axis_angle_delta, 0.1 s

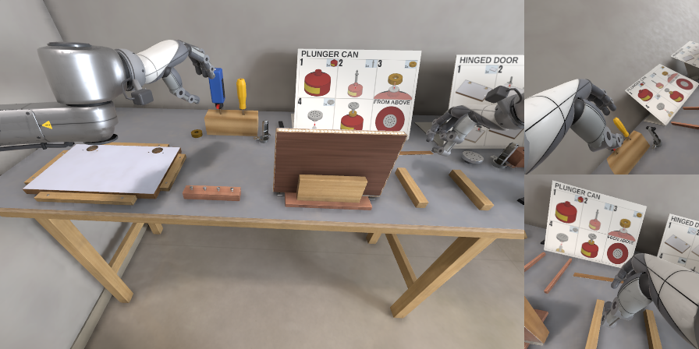R 677 -346 131, 7 36 -93, 99 -10 3, 16, tips 16 28 123, 18 73 124, 7 47 81, -11 43 71. L 641 222 265, 61 -28 -74, -68 31 -67, 47, tips 13 -19 134, 25 -83 135, 6 -83 135, -11 -83 131. Base. Camera 137 17 451, 75 10 -65, 13 -99 0

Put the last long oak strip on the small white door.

right position: 0.1 -0.3 -0.2; rotation: 0.94 0.34 0.03 0.3; gripper: 1.7; thumb: 0.0 0.0 0.0; index: 0.0 0.0 -0.1; middle: 0.0 0.0 0.0; ring: 0.0 0.0 0.0
left position: 0.1 -0.4 0.0; rotation: 0.99 0.16 0.02 0.2; gripper: 4.8; thumb: 0.0 0.0 0.0; index: 0.0 0.1 0.0
base: 0.7 -4.1 3.0
